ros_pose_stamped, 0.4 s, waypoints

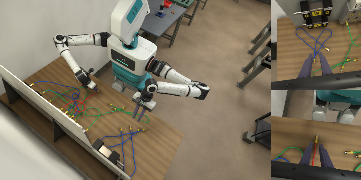R 317 -147 65, -32 2 -95, 5 100 0, 26. L 400 301 239, 36 0 -93, 0 -100 0, 26. Base. Camera 767 444 1095, -51 -26 -82, -56 83 9
right_pose: {position: {x: 0.3173, y: -0.1466, z: 0.0652}, orientation: {x: -0.022, y: -0.986, z: -0.005, w: 0.164}}
right_gripper: {position: 0.0256}
left_pose: {position: {x: 0.4001, y: 0.3015, z: 0.2390}, orientation: {x: -0.983, y: 0.002, z: -0.181, w: 0.000}}
left_gripper: {position: 0.0256}
base: {forward: 0.0000, left: 0.0000, turn_left: 0.000}

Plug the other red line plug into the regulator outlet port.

right_pose: {position: {x: 0.3166, y: -0.1458, z: 0.0612}, orientation: {x: -0.016, y: -0.986, z: -0.005, w: 0.164}}
left_pose: {position: {x: 0.4000, y: 0.3015, z: 0.2389}, orientation: {x: -0.983, y: 0.002, z: -0.181, w: 0.000}}
base: {forward: 0.0002, left: 0.0000, turn_left: 0.000}
